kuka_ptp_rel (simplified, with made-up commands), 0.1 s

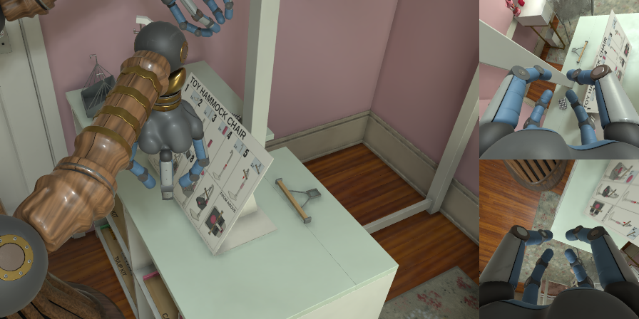R joints 47 48 -106 123 47 -101 68, 451 -58 351, -1 0 -100, 99 16 -1, 43, tips 0 -31 178, 31 0 179, 0 31 179, -31 0 179. L joints -24 -22 59 132 47 -79 70, 510 443 439, 71 -17 -69, -10 -98 14, 49, tips 0 34 178, 34 0 179, 0 -34 179, -34 0 178. Torso joints 674. Base. Camera 582 -790 1038, 1 76 -65, 100 3 5

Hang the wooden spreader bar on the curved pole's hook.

L: GRIP(48.5)
SET_base({forward 13.0, left -23.8, turn_left 0.06})
